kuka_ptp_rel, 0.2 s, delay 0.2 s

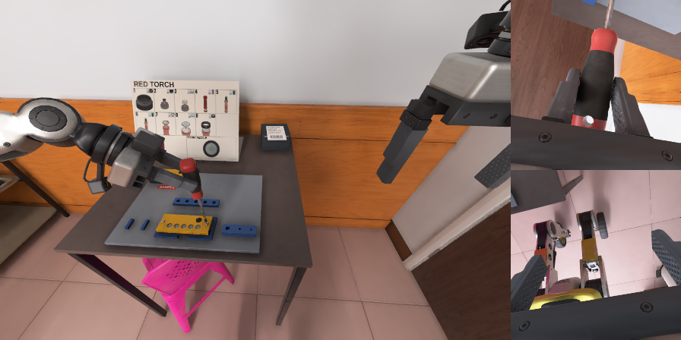R joints 129 57 -92 123 -55 103 -110, 301 -205 314, 0 0 -100, 0 -100 0, 110. L joints 99 76 -100 123 126 -47 133, 385 152 206, 16 -77 -62, 98 20 0, 33. Torso joints 379. Base. Camera 124 5 461, 75 5 -66, 6 -100 0

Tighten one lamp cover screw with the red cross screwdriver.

R: PTP_REL {A1 -0.04, A2 -0.06, A3 -0.02, A4 -0.09, A5 -0.04, A6 0.00, A7 -0.04}
L: PTP_REL {A1 -0.38, A2 -0.10, A3 -0.16, A4 -0.08, A5 -0.12, A6 0.33, A7 -0.29}
L: GRIP(0.0)
